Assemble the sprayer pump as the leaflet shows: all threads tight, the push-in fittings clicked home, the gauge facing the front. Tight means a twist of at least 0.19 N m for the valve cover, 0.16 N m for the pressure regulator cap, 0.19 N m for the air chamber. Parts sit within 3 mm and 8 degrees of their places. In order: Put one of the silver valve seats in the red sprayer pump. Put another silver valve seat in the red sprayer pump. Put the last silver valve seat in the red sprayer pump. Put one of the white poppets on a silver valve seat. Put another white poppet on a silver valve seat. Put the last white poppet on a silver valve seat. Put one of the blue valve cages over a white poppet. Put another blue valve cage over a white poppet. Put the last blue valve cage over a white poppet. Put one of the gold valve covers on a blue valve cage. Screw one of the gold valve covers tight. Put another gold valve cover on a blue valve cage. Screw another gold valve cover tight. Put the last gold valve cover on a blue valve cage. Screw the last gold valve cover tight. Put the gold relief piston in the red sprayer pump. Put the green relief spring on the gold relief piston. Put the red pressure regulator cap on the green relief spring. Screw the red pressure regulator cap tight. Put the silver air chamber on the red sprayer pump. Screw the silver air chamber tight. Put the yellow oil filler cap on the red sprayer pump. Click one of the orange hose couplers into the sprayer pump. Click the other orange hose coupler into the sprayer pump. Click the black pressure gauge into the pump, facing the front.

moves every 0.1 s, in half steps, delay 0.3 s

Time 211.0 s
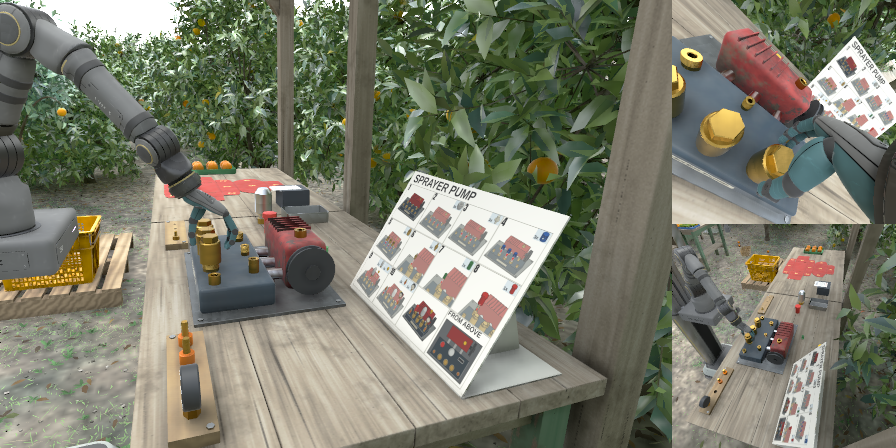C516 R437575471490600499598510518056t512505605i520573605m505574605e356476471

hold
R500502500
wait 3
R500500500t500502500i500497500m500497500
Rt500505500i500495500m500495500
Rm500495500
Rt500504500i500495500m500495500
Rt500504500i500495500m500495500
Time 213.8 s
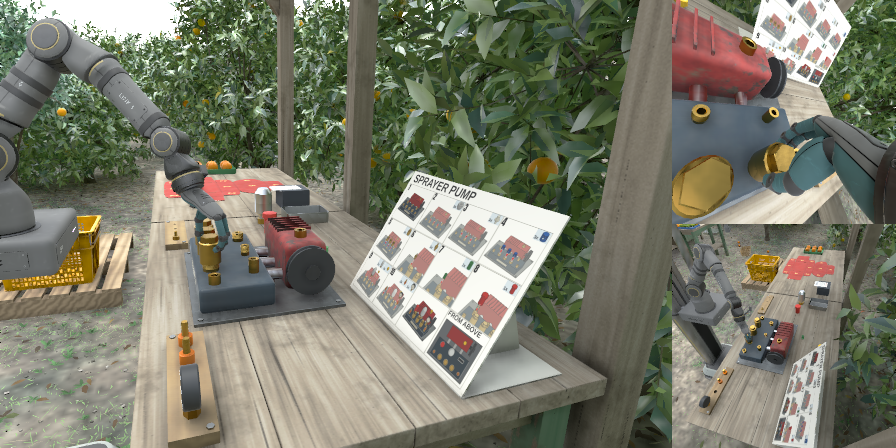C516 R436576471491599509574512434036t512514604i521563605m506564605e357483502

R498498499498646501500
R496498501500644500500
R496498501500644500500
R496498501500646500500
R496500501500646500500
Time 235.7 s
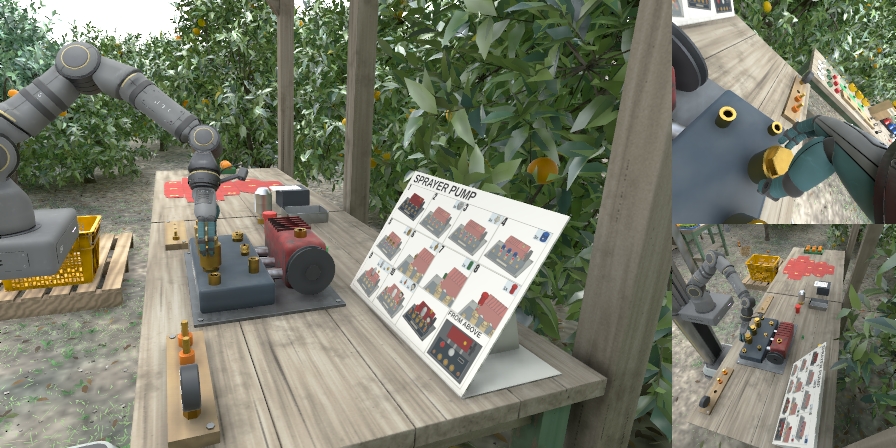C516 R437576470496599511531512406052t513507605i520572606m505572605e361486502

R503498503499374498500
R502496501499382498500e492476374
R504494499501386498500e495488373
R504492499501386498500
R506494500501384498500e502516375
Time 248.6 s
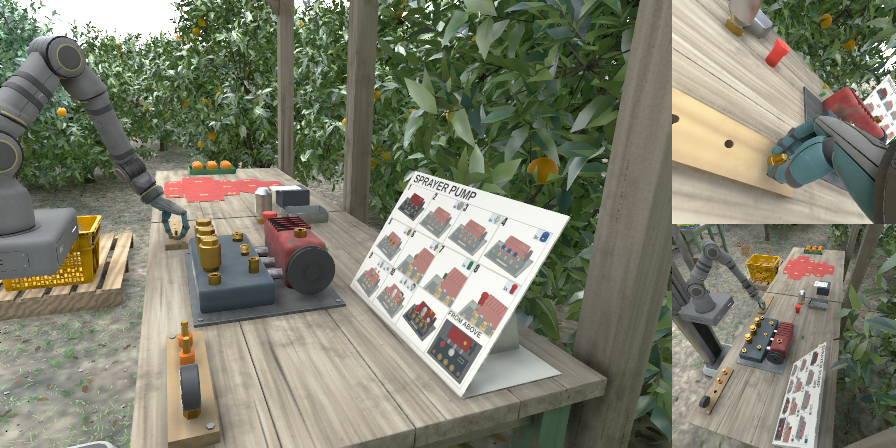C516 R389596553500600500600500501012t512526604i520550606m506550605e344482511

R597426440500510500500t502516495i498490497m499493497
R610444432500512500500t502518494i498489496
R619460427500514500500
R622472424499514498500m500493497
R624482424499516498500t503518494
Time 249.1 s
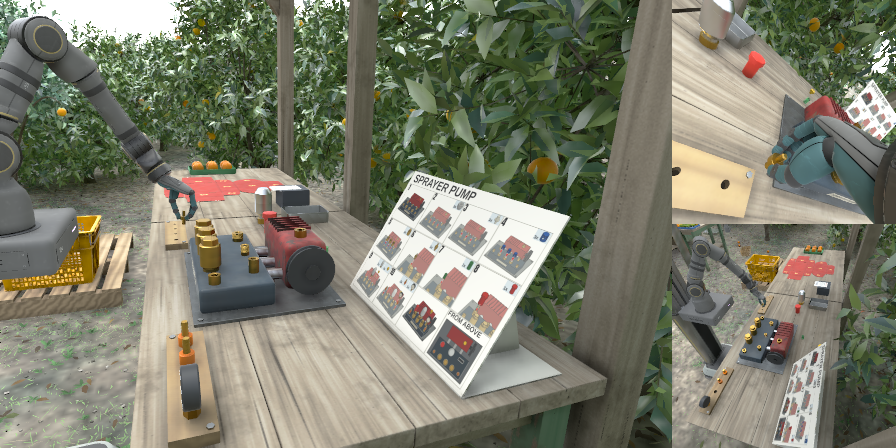C516 R401579546500600500600500498011t512526604i520550606m505550605e343475499

R624488424499516498500
R622494424500514500500
R609502430500510500500
R593508441
R561508460
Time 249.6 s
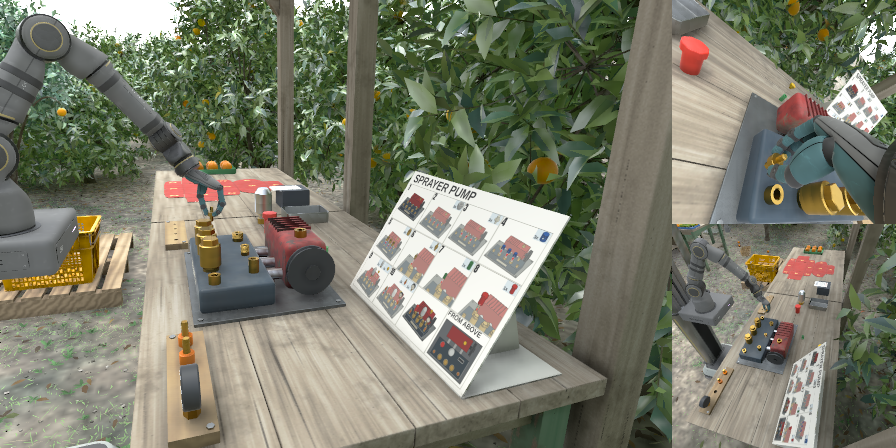C516 R425574531500600500599500487011t512526604i520550606m505550605e352477496

hold
hold
hold
hold
hold
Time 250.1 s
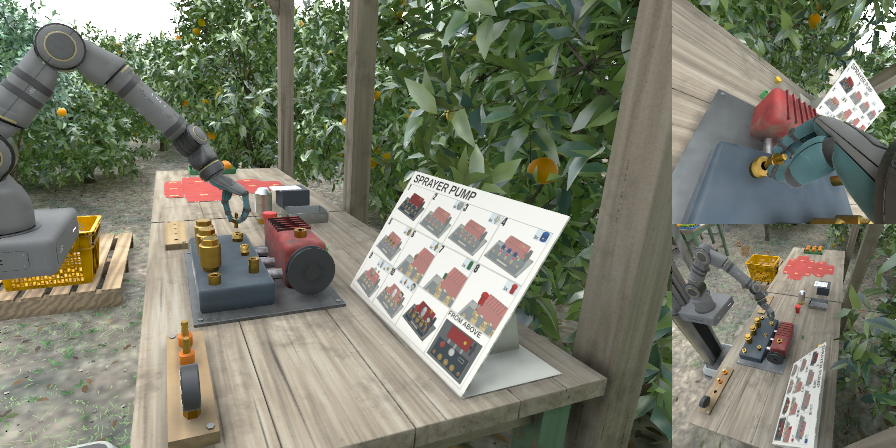C516 R440576522500600500599500484011t512526604i520550606m505550605e358480495

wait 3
R500500500
hold
hold
R499508498506500498500
R499518496510500497500
R499524496
R499526498
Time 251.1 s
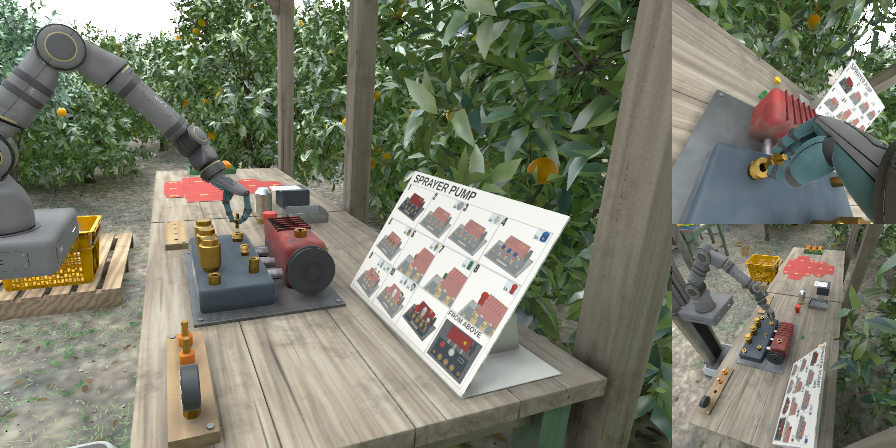C516 R440576522500600500599500484011t512526604i520550606m505550605e358481495

R500526500
R502524499
R500520500
hold
hold
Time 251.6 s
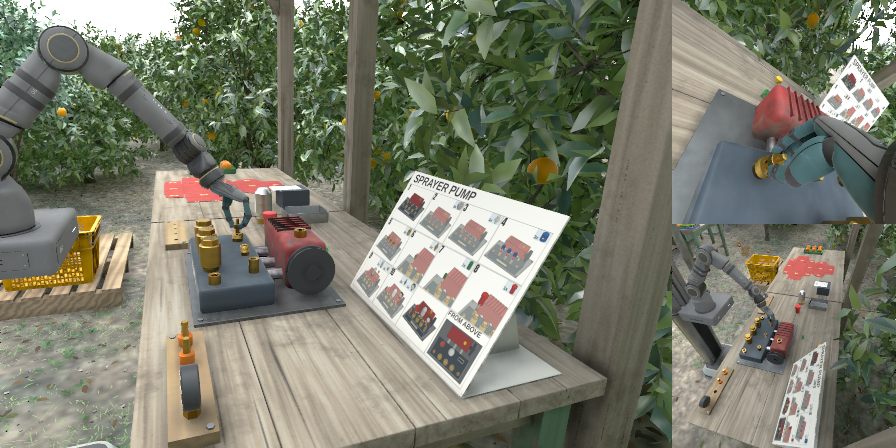C516 R440580522502600504599499484011t512526604i520550606m505550605e359482497

R499510498
hold
hold
R499504498t503514496i499492497m500495498
R499500498500500500500t501505499i500497499m500498499
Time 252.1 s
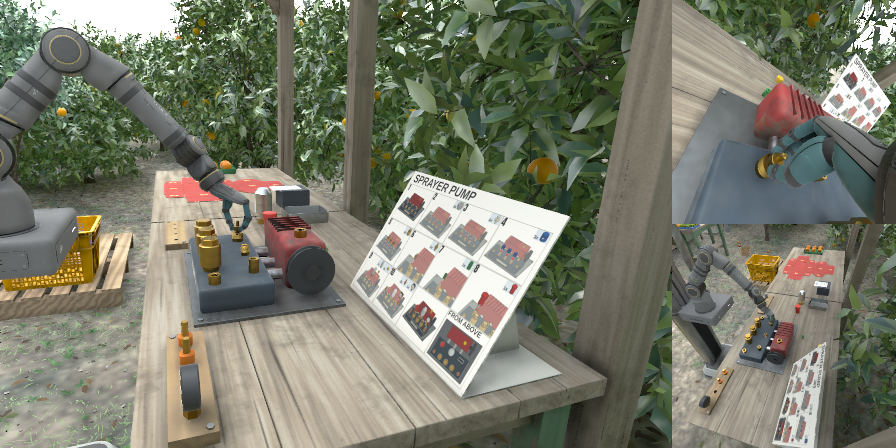C516 R440581522502600504599499484011t512526604i520550606m505549605e359482498

Rt500499500i500501500m500501500
R500498500t500499500i499501500m500501500
R498488501496500501500t500498500i499502500m500502500
R497478503493500504500t500498500i499502500m500502500
R497476503493500504500t500494500i499506500m500506500
Rt500496500i499507499m500507500
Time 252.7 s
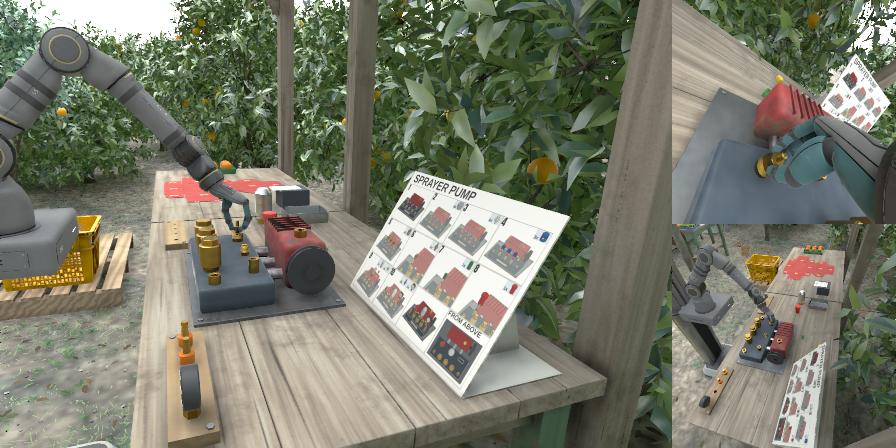C516 R439581522502600504599499484015t512524605i521552606m506551605e359482498

Rt500498500i500505499m500505500
R501498498498500501500i500502499
hold
Ri500499500
Rt500504500i500498500m500498500
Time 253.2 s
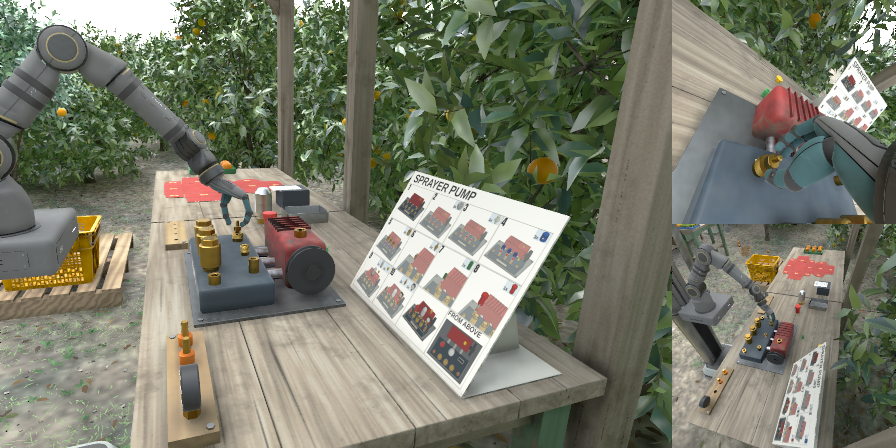C516 R439578522500600501599500484026t512520605i520559605m506558605e358481496

Rt500506500i500496500m500495500
Ri500496500
Rt500505500i500496500m500495500
Rt500505500i500496500m500495500
Ri500496500m500495500
Rt500505500i500496500m500495500
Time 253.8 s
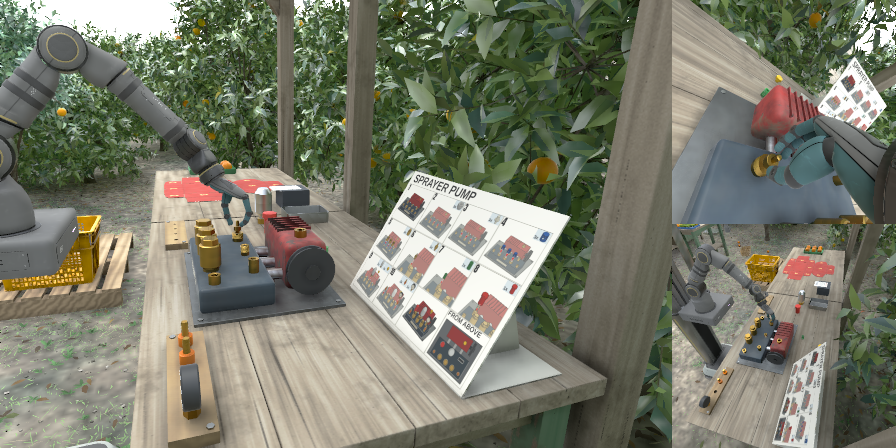C516 R439578522500600500599500484016t512526605i520555605m506554605e358481496

Rt500505500i500496500m500495500
Rt500505500i500495500m500495500
Rt500505500i500495500m500495500
Rt500501500i500499500m500499500
R500500500t501505498i500498499m500499499
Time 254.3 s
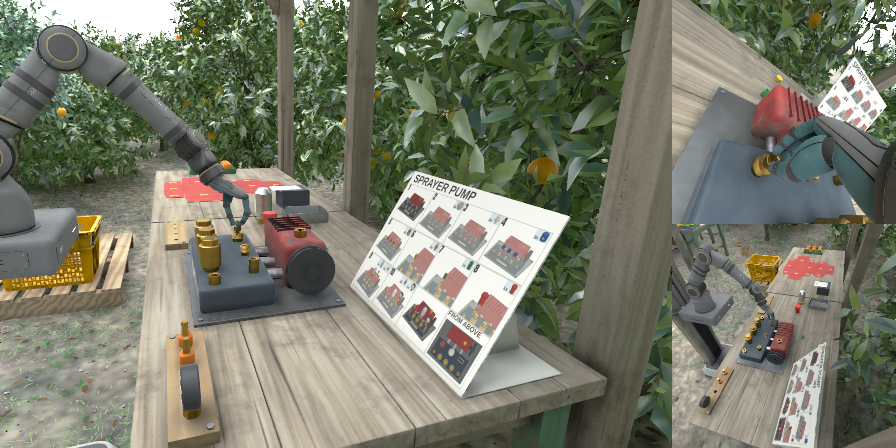C516 R439578522500600500599500484004t512532605i520549605m506547605e358481496

Rt501509496i499497498m499498498
hold
Rt501509497i499495498m500496498
R503508497t501507498m500497499
R503516497i499494498m500498500
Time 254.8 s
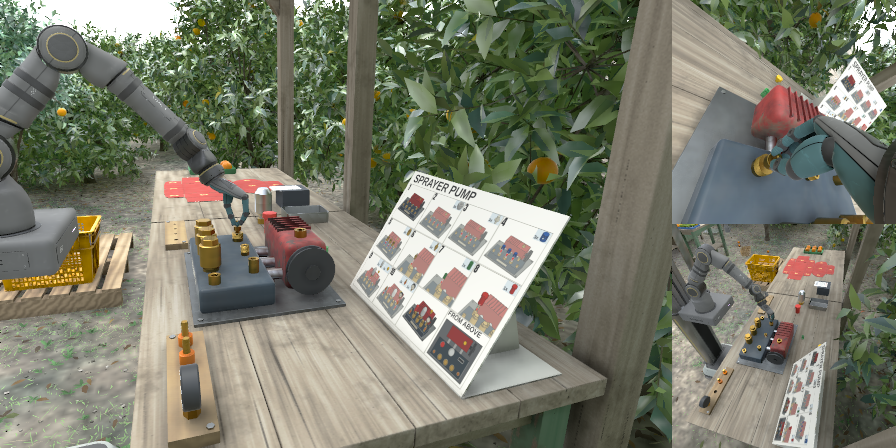C516 R439578522500600500599500484000t512535604i520549605m505544604e358481496

R503522497m500500501
R501526498
R501530498
R502530499
Rt502507498i499496499m500500499
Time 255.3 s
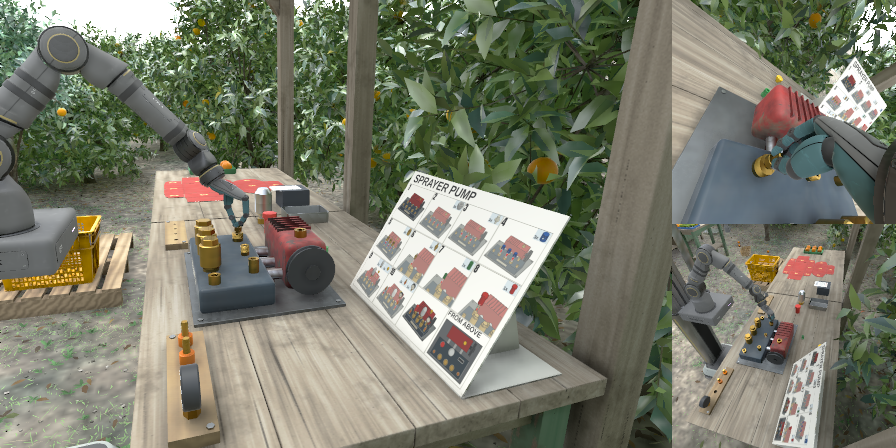C516 R439579522501600500599500484000t512536604i520548605m505542604e359482497

R502526499
R502516499
R501506498
R501504498
hold
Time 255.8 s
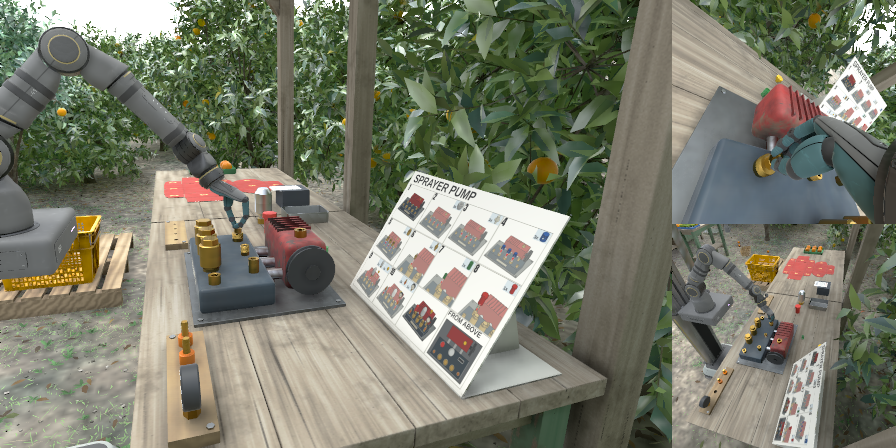C516 R439579522501600501599499484000t512535604i520547605m505541603e359482498

hold
R502504499
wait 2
R502502499t501506498i499497499
R502500499t500502499i500499499
Rt500499500i500501500m500501500
Rt500499500m500502500
R502500499499500498500t500498500i500502500m500503500
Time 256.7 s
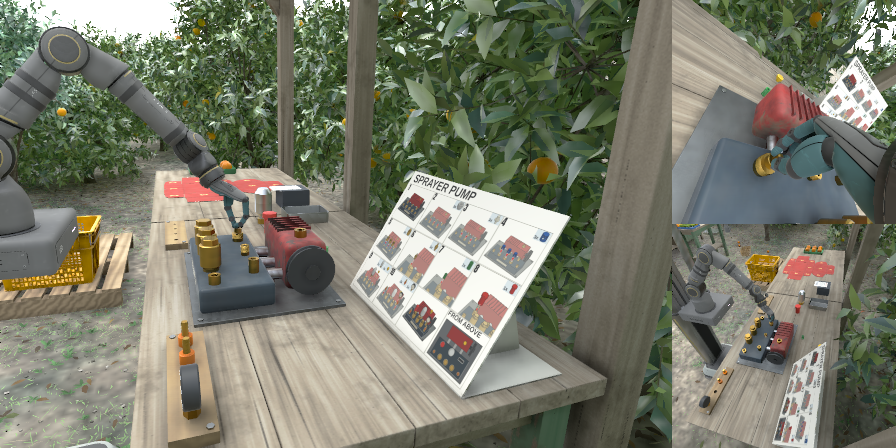C516 R439579522500600500599500484000t512535604i520548605m505542603e359482497

R502496499t500497500i500503500m500504500
R502480499500502500500t501493500i500506500m500508501
R504460499t501487500i500511500m500516502
R513438501500506500500t501485500i500513500m500521502
R527426501500510500500i500508500m500514501
R550428501500512500500t500494500m500506501
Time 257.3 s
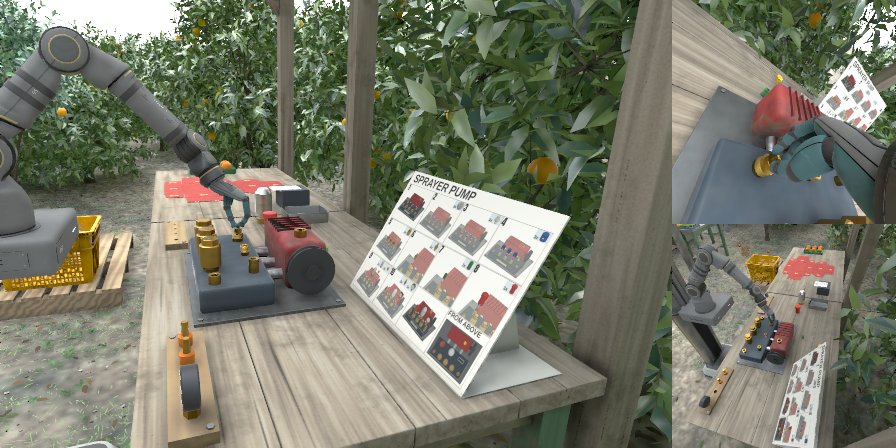C516 R439578522501600500599499484008t512530604i520553605m505548603e358481496

R564440499500514500500m500499500
R554462499
R533480499
hold
hold
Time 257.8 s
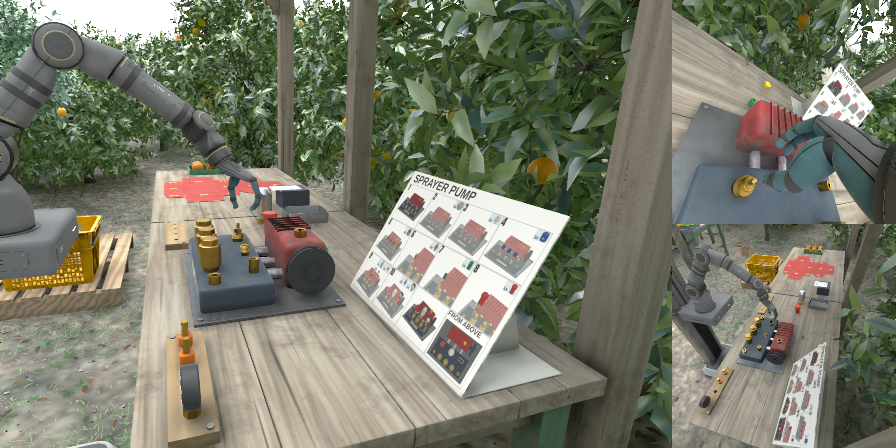C516 R447565522501600500597499477033t512517604i520562605m505563605e360481494

hold
hold
B503503500
B511511500
B521523499
R504502505 B530533499
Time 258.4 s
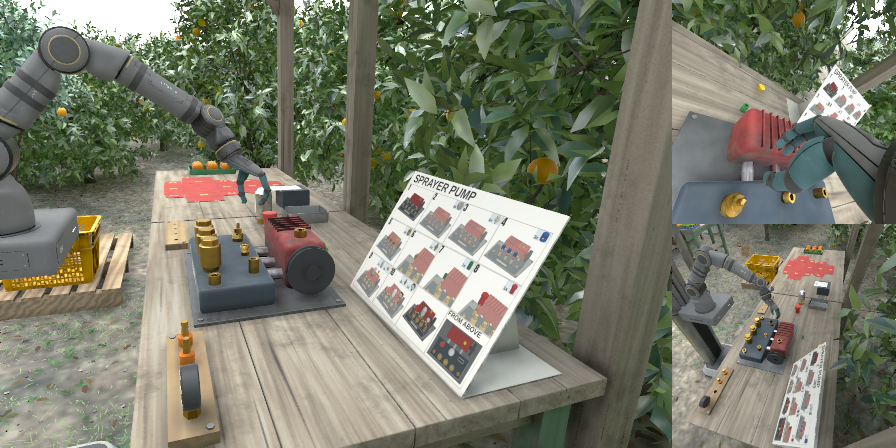C516 R450563523501600500597499475033t512516604i520562605m505562605e361482494

B536538499
B536538499
B532535499
B525527499
B515516499
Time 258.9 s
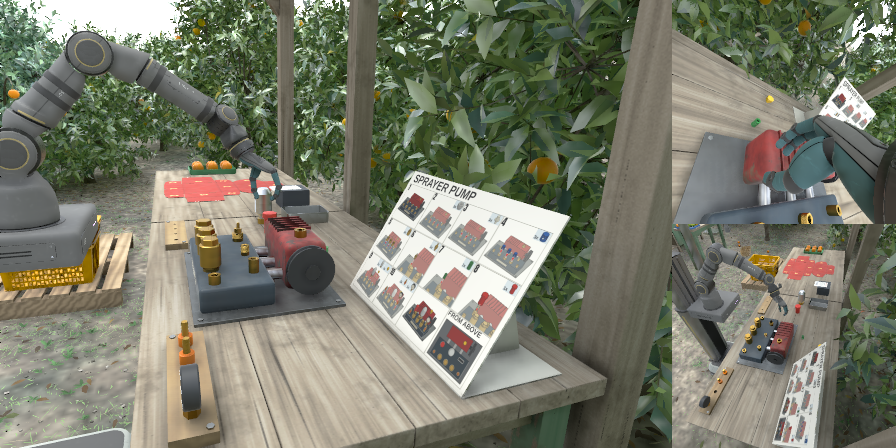C516 R458563541501600500597499475033t512516604i520562605m505562605e370482515

hold
hold
hold
hold
hold
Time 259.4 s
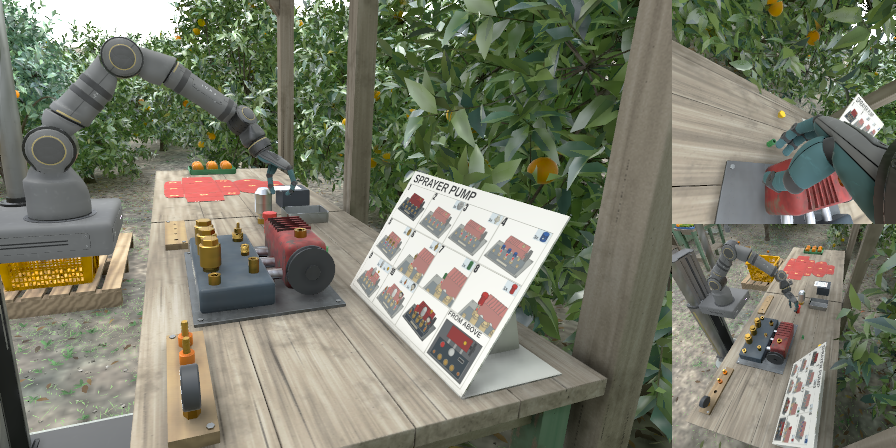C516 R463563553501600500597499475033t512516604i520562605m505562605e374482525

hold
hold
R519518495500502500500
R542540488500504500500
R569560481500514500500
R590570473500524500500
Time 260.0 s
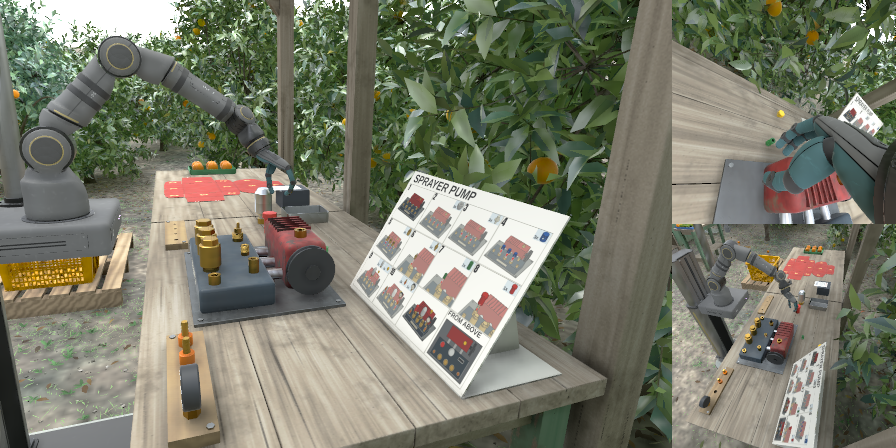C516 R463563553501600500597499475033t512516604i520562605m505562605e374482525

R600576466500530500500
R604580456502532499500
R597582446502528499500
R586582435502522499500
R565576430500516500500
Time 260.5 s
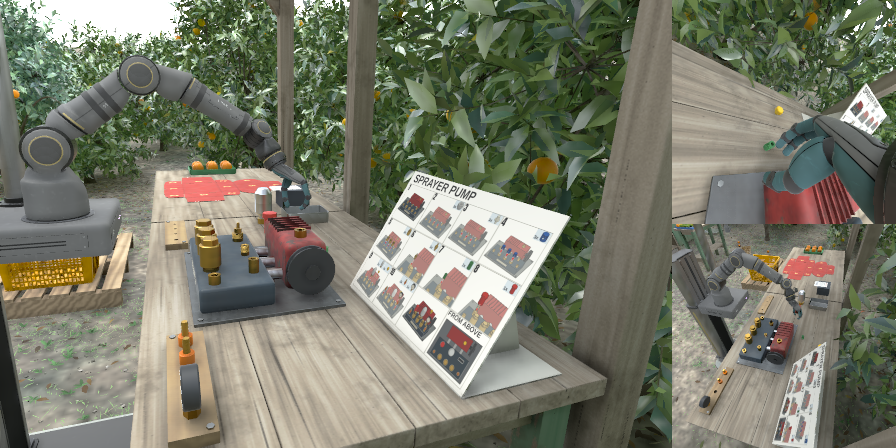C516 R478575549500600499593500463033t512517604i520562605m505562605e388498529

R548566433
R528544451
hold
hold
hold
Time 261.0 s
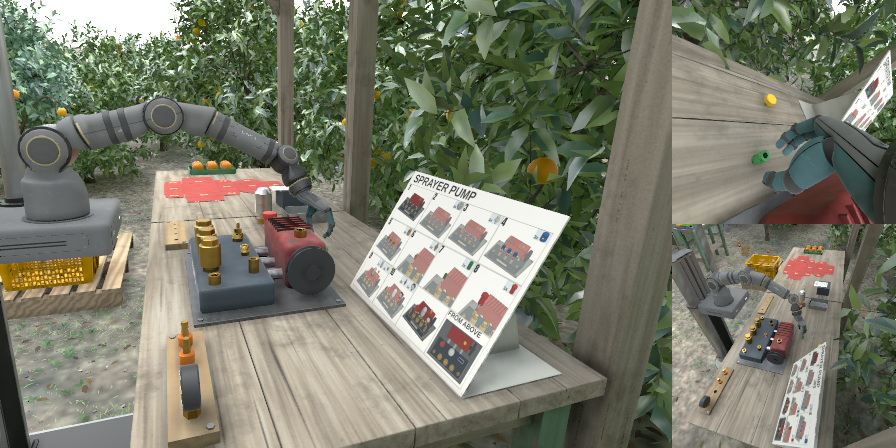C516 R492591537499600500587501451033t512517604i520562605m505562605e398517525

hold
hold
R506516507
R511532516
R512540520502500499500
R511536518
